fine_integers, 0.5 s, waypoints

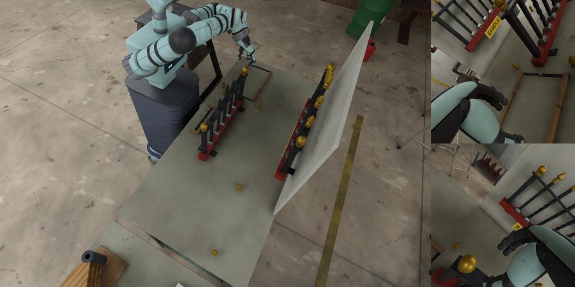R 446 95 325, -8 3 -100, 99 -9 -8, 45, tips 12 11 105, 20 68 106, 5 69 105. L 353 352 161, -1 0 -100, -89 45 1, 51, tips 13 -8 104, 20 -71 105, 5 -72 105. Base. Camera 744 -801 1015, -24 49 -84, 88 48 4
44589,9491,32499,-22724,-20659,586,4522,1238,1056,10459,1969,6824,10581,492,6852,10541,35272,35185,16068,16382,-26721,-125,5056,1278,-828,10432,2022,-7084,10507,516,-7203,10501,0,0,0

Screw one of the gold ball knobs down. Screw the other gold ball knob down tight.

46138,-923,38675,-15479,-23205,2601,4559,1247,1029,10460,1966,6841,10582,489,6868,10543,44522,21201,22692,22239,-22189,46,4560,1278,-1031,10430,1993,-6859,10499,514,-6826,10505,-4,24,2
